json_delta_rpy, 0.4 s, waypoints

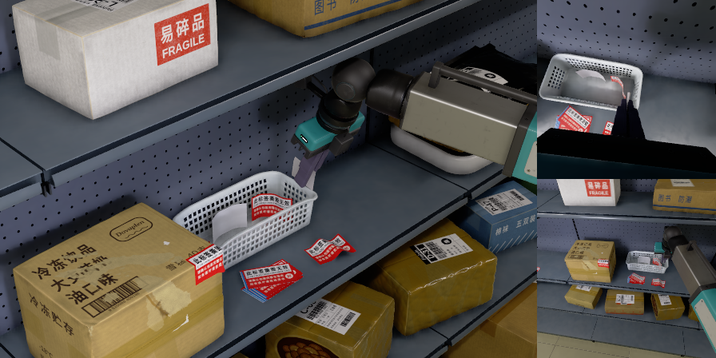R 517 619 117, 35 24 -91, 58 -81 1, 2. Camera -877 868 1016, 84 -11 -54, -13 -99 -1

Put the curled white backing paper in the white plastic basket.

{"arm": {"position": {"x": -30.5, "y": 80.7, "z": -0.2}, "rotation": {"roll": 2.5, "pitch": -3.1, "yaw": -1.3}, "grip": 0.00}}
